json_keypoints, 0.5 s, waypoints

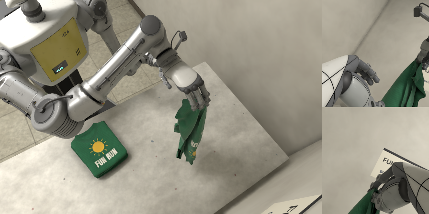R 734 48 566, 55 -3 -83, 77 -38 52, 0, tips 20 54 130, 28 64 137, 5 57 134, -11 54 132. L 590 154 411, 76 -64 -15, -63 -64 -44, 44, tips 14 -24 133, 25 -81 135, 6 -86 135, -11 -86 131. Base. Camera 817 -301 1165, -25 39 -89, 81 58 3
{"right": {"points": [667.8, 52.3, 665.9, 726.0, 52.0, 560.5, 741.4, 44.5, 570.9], "thumb": [19.6, 54.5, 129.6], "index": [28.2, 64.1, 136.8], "middle": [4.7, 56.7, 134.4], "ring": [-11.1, 53.5, 131.5]}, "left": {"points": [499.5, 230.5, 428.2, 570.3, 133.5, 396.6, 610.1, 174.2, 424.7], "thumb": [14.2, -23.6, 133.3], "index": [24.7, -81.0, 135.1], "middle": [6.2, -85.6, 134.8], "ring": [-11.0, -86.5, 131.2]}, "base": [0.0, 0.0, 0.000]}

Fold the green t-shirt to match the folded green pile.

{"right": {"points": [696.2, 51.0, 662.5, 745.1, 46.0, 552.5, 760.1, 36.3, 561.5], "thumb": [22.6, 80.6, 113.5], "index": [19.8, 35.8, 123.1], "middle": [5.6, 47.2, 129.1], "ring": [-11.8, 53.6, 131.5]}, "left": {"points": [505.5, 190.6, 423.0, 583.8, 95.2, 409.5, 620.5, 144.0, 429.1], "thumb": [13.4, -19.9, 134.1], "index": [24.7, -80.5, 136.0], "middle": [6.4, -82.8, 135.5], "ring": [-11.0, -83.7, 131.2]}}
